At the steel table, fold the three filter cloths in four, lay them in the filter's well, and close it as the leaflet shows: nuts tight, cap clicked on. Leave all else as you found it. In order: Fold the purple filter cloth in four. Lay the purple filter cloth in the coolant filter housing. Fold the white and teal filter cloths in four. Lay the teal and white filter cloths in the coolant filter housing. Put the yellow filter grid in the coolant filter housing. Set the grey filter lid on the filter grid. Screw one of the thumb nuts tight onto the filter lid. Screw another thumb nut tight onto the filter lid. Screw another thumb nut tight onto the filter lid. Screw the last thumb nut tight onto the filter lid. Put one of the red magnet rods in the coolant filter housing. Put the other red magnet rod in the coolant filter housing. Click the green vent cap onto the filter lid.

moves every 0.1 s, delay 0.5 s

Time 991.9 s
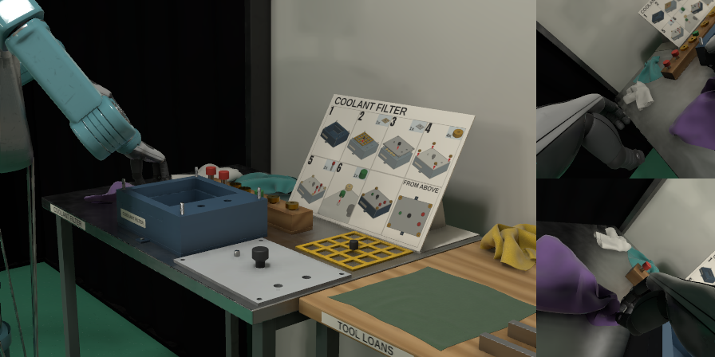C514 R430619681502600502574497567000t516541622i520556624m504556624e425565591 L389589736505600503412506453051t515486625i521420625m504419625e299569738

R496466509502497497500 L497502505488502494500
R497466510503497497500 L496502505489502494500
R497466510503498497500 L496502505489502494500
R496466511504497497500 L497502506488502494500
R495466513504496496500e507493515 L497502505488502494500
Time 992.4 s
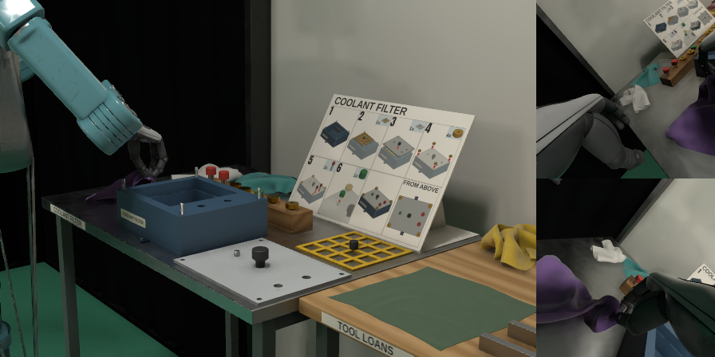C514 R428606685505600505572492569000t516541622i520556624m504556624e428562594 L388590738512598488411505454051t515486625i521420625m504419625e292566740

R495466514505496496500e508492516 L497502505489502494500
R495466515505496495500e507492517 L497502505489501495500
R495465514505496495500 L496502505488501495500
R495465514506496495500 L496502505488502494500
R495466514506496496500 L497502506489502494500
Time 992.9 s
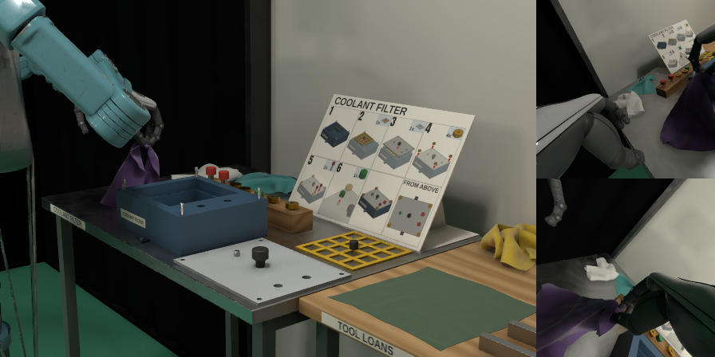C514 R427588690511599511568484572000t516542622i520556624m504556624e431560600 L387591740522592466410505456051t515486625i521420625m504419625e283564741

R496466514505496496500 L497503505489502494500
R497467511506496495500 L497503505489502494500
R498469508506496495500e507488509 L497503505488502494500
R499470506506496496500e508488507 L497502504488501494500
R499469506507496496500e507489507 L498502504489501494500
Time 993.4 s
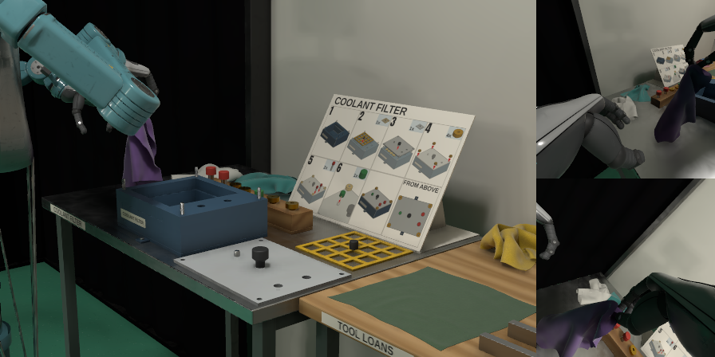C514 R424569698518596522560472575000t516542622i520556624m504556624e434556609 L385591742530580447409506458051t515486625i521420625m504419625e278561742

R499469506507496496500 L497503504489502494500
R500472506506496496500 L497502504489502495500
R500483504504498497500 L498502502493501497500
R500493501 L500501501
hold
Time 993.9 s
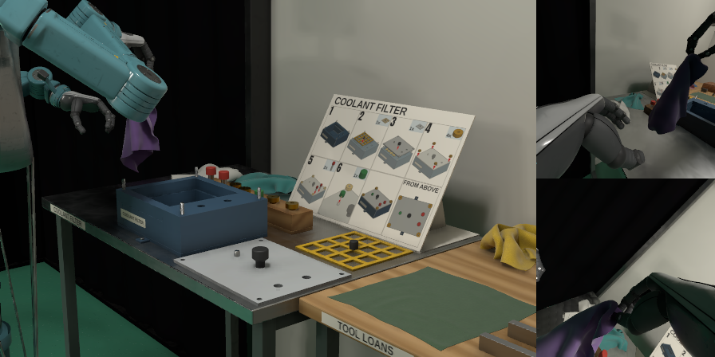C514 R423553704523592532553460575000t516542622i520556624m504556624e437550616 L384592744535565432409508460051t515486625i521420625m504419625e278563740

hold
hold
hold
hold
hold
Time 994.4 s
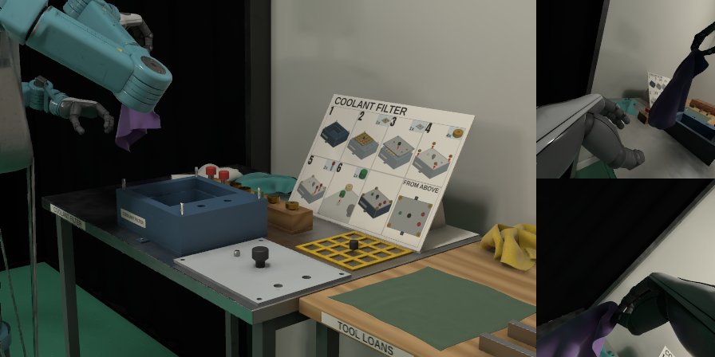C514 R423540707527587542546450573000t516542622i520556624m504556624e439547618 L383592745539550422409509460051t515486625i521420625m504419625e281566737

hold
hold
hold
hold
hold
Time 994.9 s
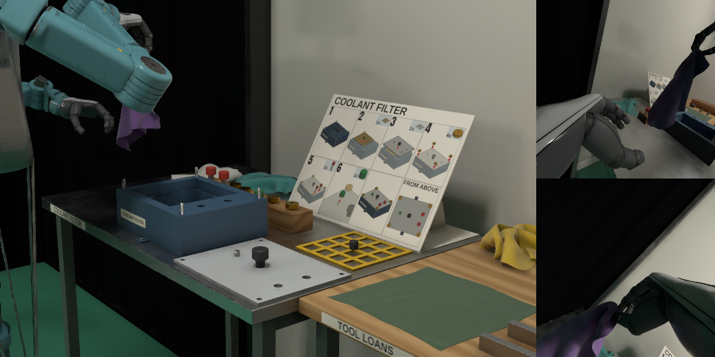C514 R423540707527587543546450573000t516542622i520556624m504556624e439547618 L383592745539550422409509460051t515486625i521420625m504419625e281566737

hold
hold
hold
hold
hold
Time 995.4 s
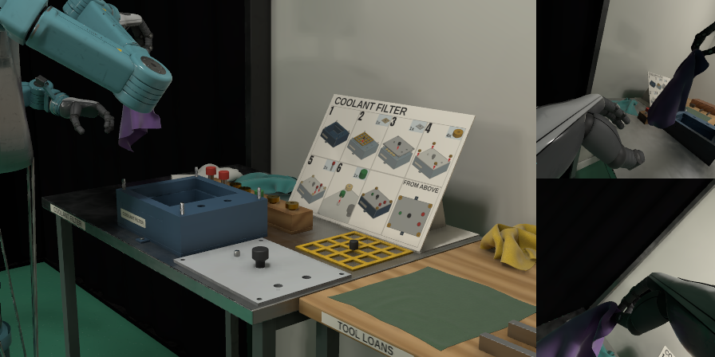C514 R423540707527587542546450573000t516542622i520556624m504556624e439547618 L383592745539550422409509460051t515486625i521420625m504419625e281566737

hold
hold
hold
hold
hold
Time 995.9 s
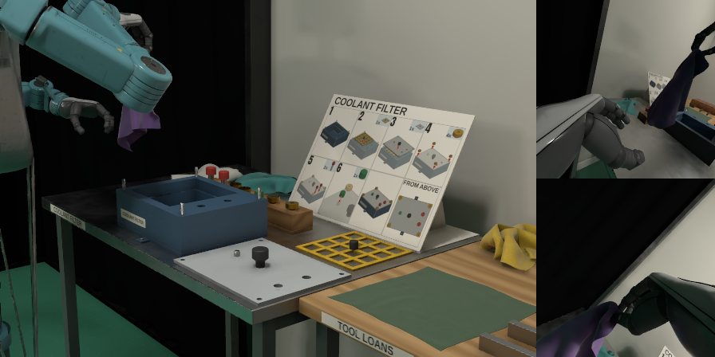C514 R423540707527587542546450573000t516542622i520556624m504556624e439547618 L383592745539550422409509460051t515486625i521420625m504419625e281566737

hold
hold
R500500500500493500500
R500500500500486500500
R501500499500483500500
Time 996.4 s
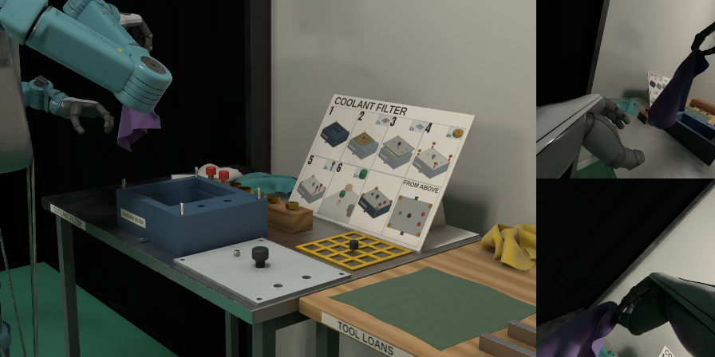C514 R423540707527587542546450573000t516542622i520556624m504556624e439547618 L383592745539550422409509460051t515486625i521420625m504419625e281566737

R501500499500483500500
R500500499500483500500
R500500499500483500500
R501500499500483500500
R501500499500483501500
R500500500500484501500
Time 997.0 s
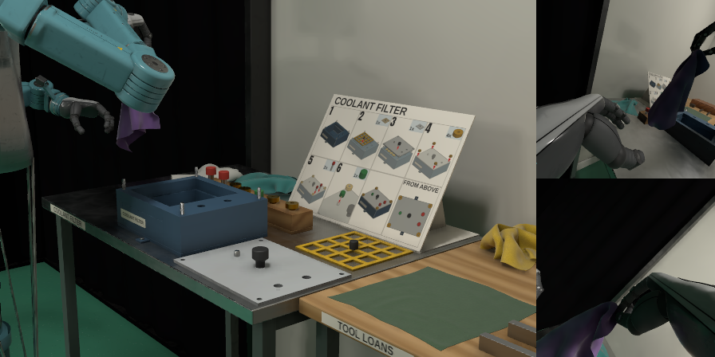C514 R422540707518587546531450581000t516542622i520556624m504556624e441546611 L383592745539550422409509460051t515486625i521420625m504419625e281566737

R500500500500484500500e507484487
R500500500500483500500
R501500500500483501500
R501500500500483501500
R500500500500484500500
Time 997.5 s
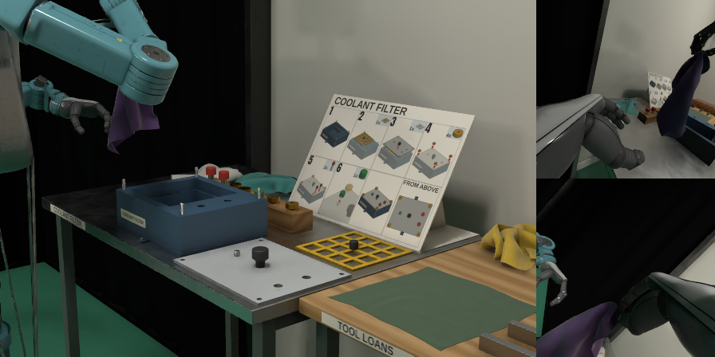C514 R422541706503587549504451587000t516542622i520556624m504556624e445540600 L383592745539550422409509460051t515486625i521420625m504419625e281566737

R500499500500484500500
R500500500500483500500
R500500500500483500500
R500500501500483501500
R500500501500483500500
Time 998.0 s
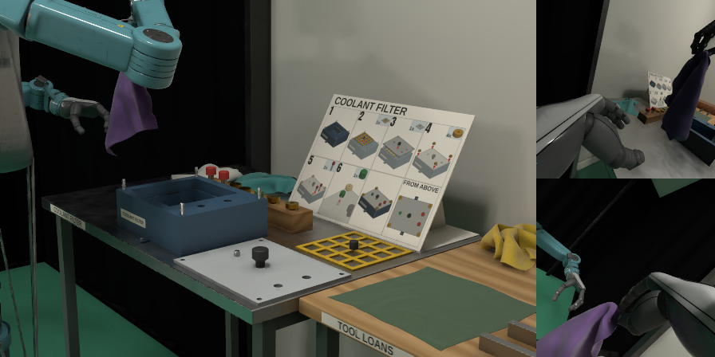C514 R422541706489587548481451585000t516542622i520556624m504556624e448533596 L383592745539550422409509460051t515486625i521420625m504419625e281566737

R500500501500483500500
R500500500500483500500
R500500501500484500500
R499500501500484500500
R499500501500483500500
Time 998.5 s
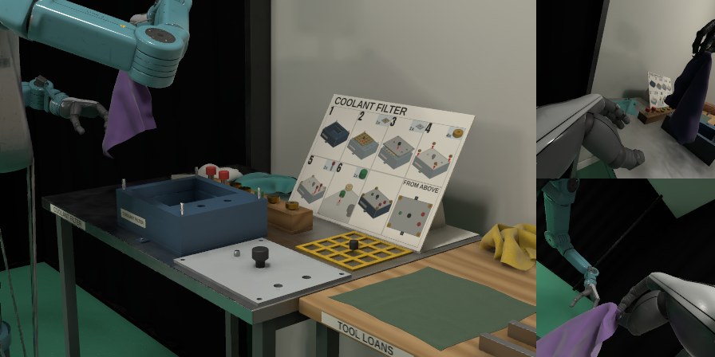C514 R421541706473587542454450574000t516542622i520556624m504555624e448533601 L383592745539550422409509460051t515486625i521420625m504419625e281566737

R500500501500483500500
R500500501499485500500i500492498
R499500501499491500500
hold
R500500499500499499500t501509497m500498500
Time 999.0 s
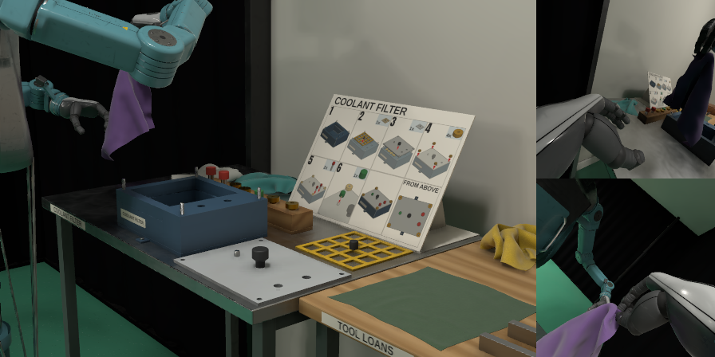C514 R421541706462586532434450556000t516542622i520556624m504555623e447534612 L383592745539550422409509460051t515486625i521420625m504419625e281566737

Ri499492497
hold
Rt501510497m500497499
Ri500491497
hold
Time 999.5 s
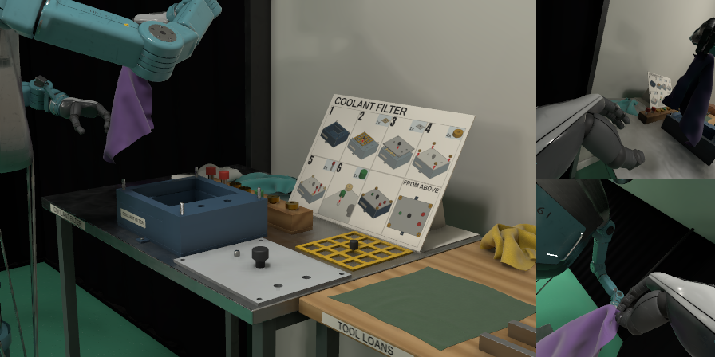C514 R420540706456587525425450543000t516542622i521555625m504555623e445532622 L383592745539550422409509460051t515486625i521420625m504419625e281566737

Rt501510496
Ri499490496m501497499
Rt501511496
hold
hold
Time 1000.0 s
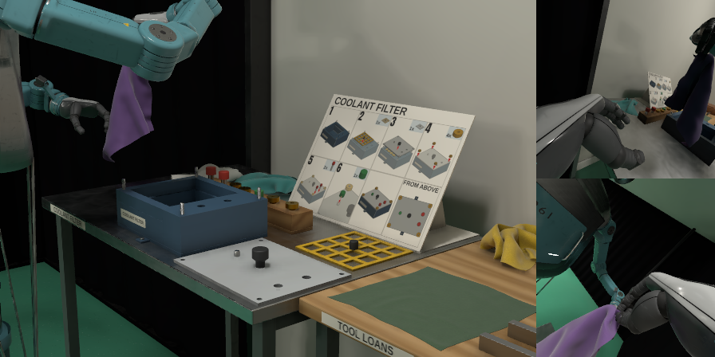C514 R420540706457587525425450543000t516542623i521555625m504554624e445532622 L383592745539550422409509460051t515486625i521420625m504419625e281566737

hold
hold
hold
hold
hold
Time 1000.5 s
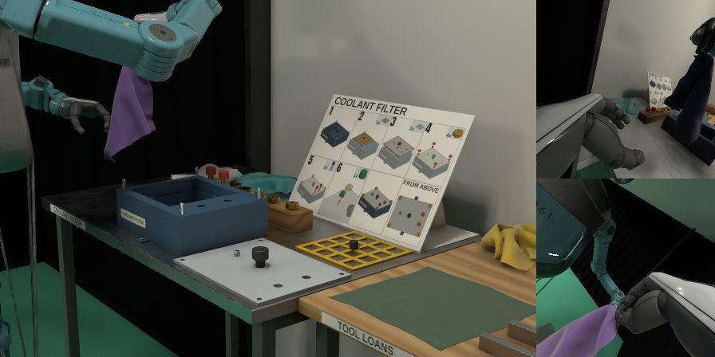C514 R420540706457587525425450543000t516542623i521555625m504554624e445532622 L383592745539550422409509460051t515486625i521420625m504419625e281566737

hold
hold
hold
hold
hold
